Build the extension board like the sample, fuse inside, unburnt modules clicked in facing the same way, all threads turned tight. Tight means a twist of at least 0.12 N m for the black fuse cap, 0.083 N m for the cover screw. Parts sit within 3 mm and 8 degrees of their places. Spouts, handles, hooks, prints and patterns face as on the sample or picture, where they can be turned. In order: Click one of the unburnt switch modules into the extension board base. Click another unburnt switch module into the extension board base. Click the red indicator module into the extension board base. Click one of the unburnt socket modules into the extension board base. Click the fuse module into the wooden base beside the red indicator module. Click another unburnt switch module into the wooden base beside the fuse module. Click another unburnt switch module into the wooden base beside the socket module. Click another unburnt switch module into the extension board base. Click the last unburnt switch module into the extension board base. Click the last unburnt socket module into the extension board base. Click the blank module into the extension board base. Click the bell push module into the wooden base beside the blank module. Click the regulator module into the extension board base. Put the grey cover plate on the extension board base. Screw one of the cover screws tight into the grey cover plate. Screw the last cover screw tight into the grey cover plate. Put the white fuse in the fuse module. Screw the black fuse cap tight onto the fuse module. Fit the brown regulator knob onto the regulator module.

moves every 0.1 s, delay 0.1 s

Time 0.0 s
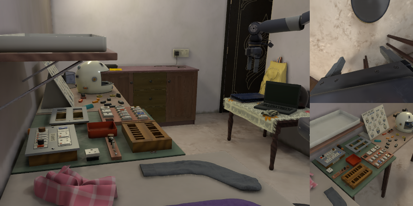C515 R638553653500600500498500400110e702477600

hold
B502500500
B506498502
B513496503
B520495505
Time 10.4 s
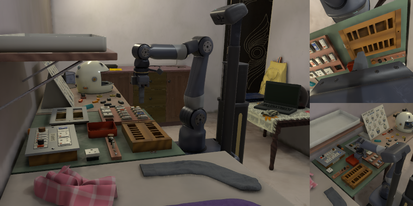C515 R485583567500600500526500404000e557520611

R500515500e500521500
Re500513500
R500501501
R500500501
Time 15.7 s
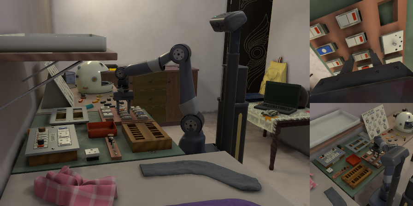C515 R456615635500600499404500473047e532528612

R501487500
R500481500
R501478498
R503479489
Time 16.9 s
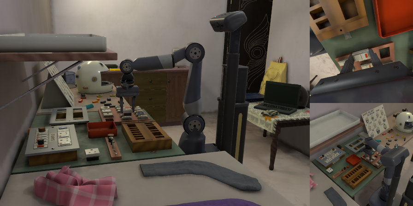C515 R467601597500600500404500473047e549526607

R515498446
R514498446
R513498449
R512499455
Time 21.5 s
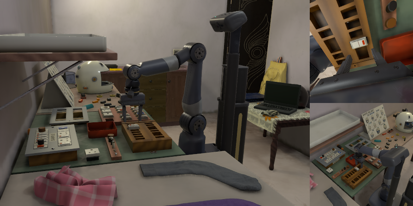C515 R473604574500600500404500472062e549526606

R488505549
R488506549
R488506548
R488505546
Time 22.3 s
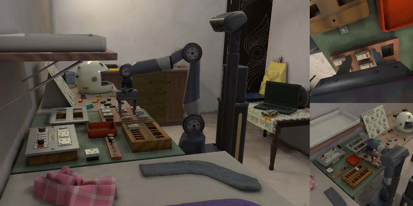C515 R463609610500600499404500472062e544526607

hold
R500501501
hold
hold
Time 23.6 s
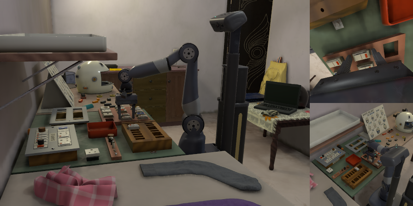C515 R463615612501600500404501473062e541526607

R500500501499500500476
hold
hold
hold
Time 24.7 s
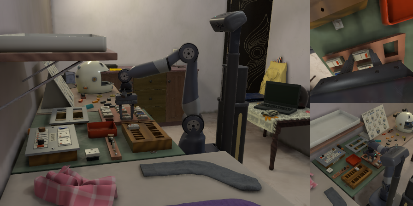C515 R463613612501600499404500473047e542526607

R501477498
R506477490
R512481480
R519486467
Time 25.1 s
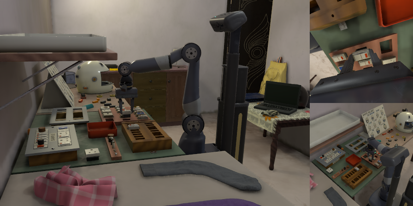C515 R464604609501600499404500473047e547526607

R524491457500500500500
R527493453
R528494452
R528495451
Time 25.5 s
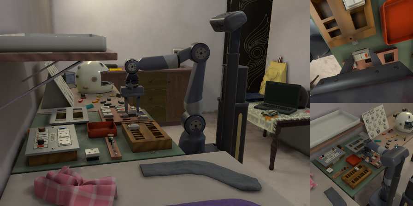C515 R475600590500600500404500473047e557526608

R527495452
R527494451
R527494451
R527494451
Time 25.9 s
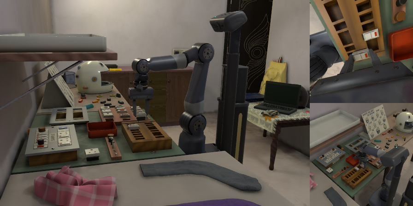C515 R487597569500600500404500473047e558526612

R527494451
R527495452
R526495452499500500500
R523498457
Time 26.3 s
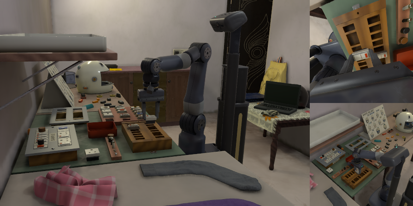C515 R499595548500600500404500473047e554526610

R519503465
R512511479
R505517491
R501516497
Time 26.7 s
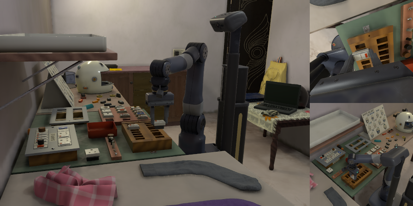C515 R506598536500600500404500473047e550526606

R500511499
R500506501
hold
hold
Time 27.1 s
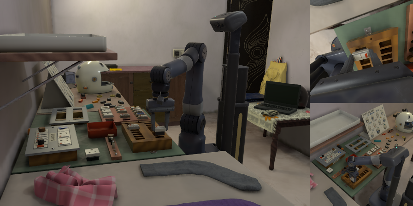C515 R506602535500600499404500473047e550526605

hold
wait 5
R500503502
R501506502501499500500
R501507502
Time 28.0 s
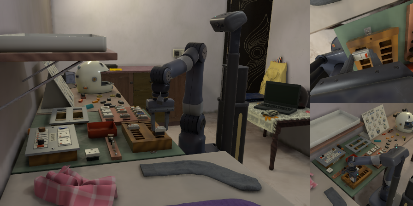C515 R506603536500600499404500472047e550526605

R500507501
R500506501
R500505501
hold
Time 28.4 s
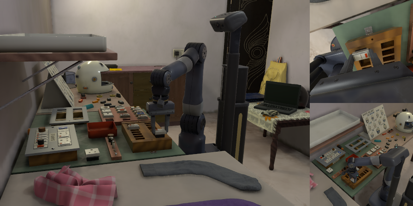C515 R506606535500600500404500472047e550526605

hold
R500506502
R500511502
R500515502
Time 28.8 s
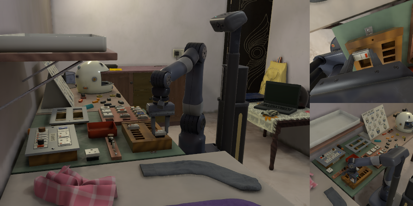C515 R506607535500600499404500472047e549526605

R500517502
R500520502
R500522502
R500519502
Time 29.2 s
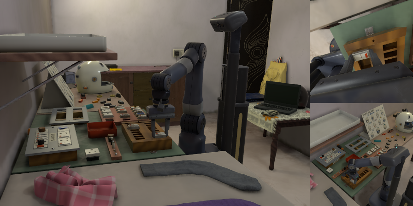C515 R506609535500600499404499472047e549525604

hold
R500515502
R500511502
R500508502
R500504502501500500515
hold
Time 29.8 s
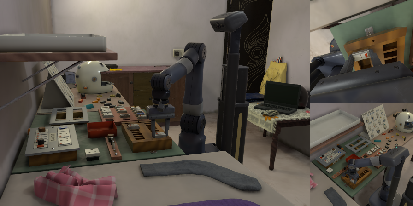C515 R506609536500600499404499472048e549526604

hold
hold
hold
hold
R500494501
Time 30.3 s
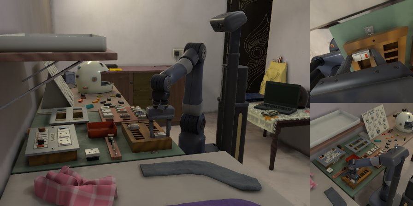C515 R506610536500600500404500472062e549526604

R499488502
R495484510
R491486520
R484491533
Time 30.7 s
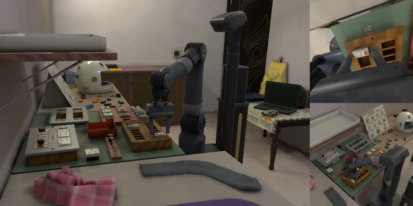C515 R505605539500600500404500472062e551526607

R479497544
R477501549
R477502550
R476502551
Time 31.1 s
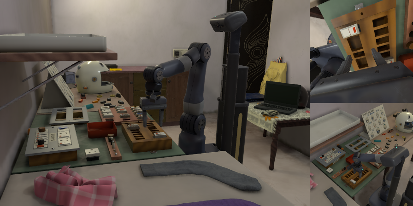C515 R496604557500600499404500472062e558526613

R476502551501500500500
R475502551
R476503551
R476503551
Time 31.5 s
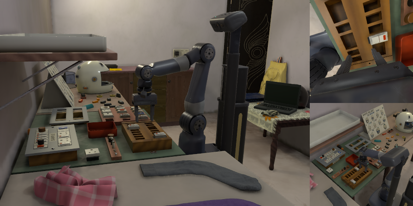C515 R485605578500600499404500472062e561526611

R476503552
R475503551
R475502550
R476502550
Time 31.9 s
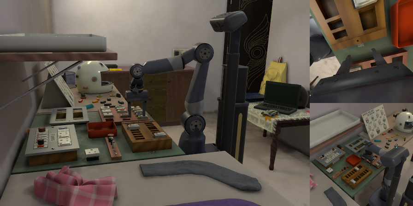C515 R475606600500600499404500472062e555526607

R475503552500500500500
R475503552
R475503552501500500500
R476502550
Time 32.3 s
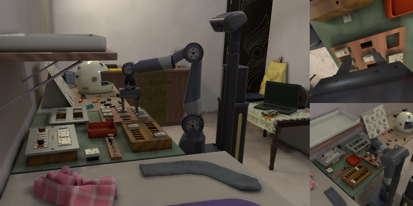C515 R464607622500600499404500472062e542526609

R476503549
R479503543
R482504535
R489504522
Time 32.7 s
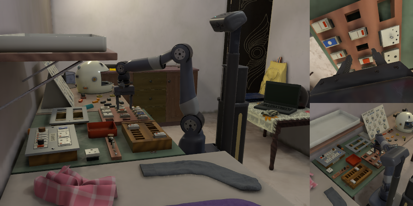C515 R455608642500600499404500472062e530528615

R494505512
R498503505
hold
hold
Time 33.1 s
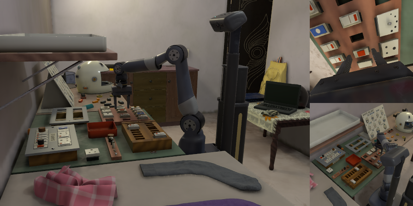C515 R453610646500600500404500472062e528529616

hold
hold
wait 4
R500505499
R500510499
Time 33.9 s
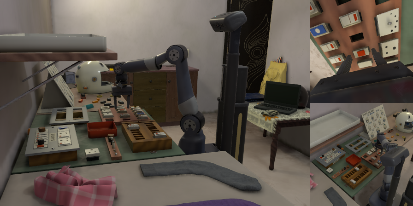C515 R452611646500600500404500472062e528529616

R501511500
R501509500500501500500
hold
hold
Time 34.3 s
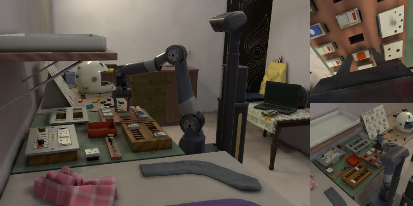C515 R453615646500600500404500473062e527529616

hold
R500500500500500500476
hold
hold
hold
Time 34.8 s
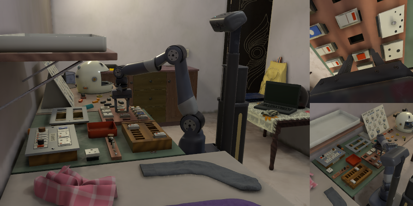C515 R452615646500600500404500473048e527529616

hold
hold
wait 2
R501494500
R501488500
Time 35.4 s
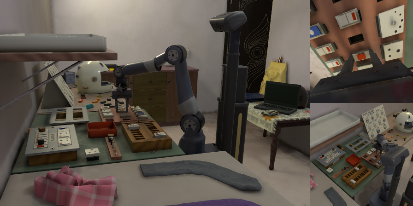C515 R453614646500600500404500473047e527529616

R500481500
R500478499
R503479491
R506481480
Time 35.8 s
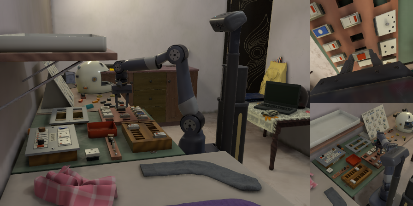C515 R453605645500600500404500473047e530528615

R509487467
R512492456
R514495450
R515496449
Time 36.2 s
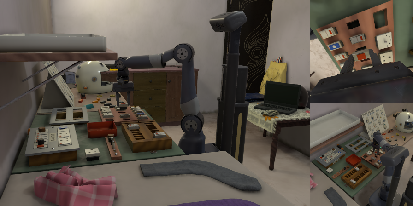C515 R458601627500600501404500473047e539526609

R515497449
R514497449
R514496448
R514496449
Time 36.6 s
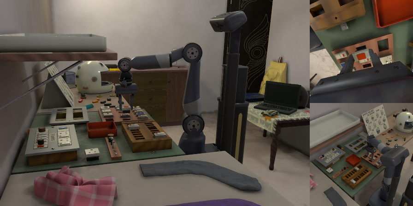C515 R464600605500600501404500473047e547526607

R515497448
R515497448
R514496448
R513496449
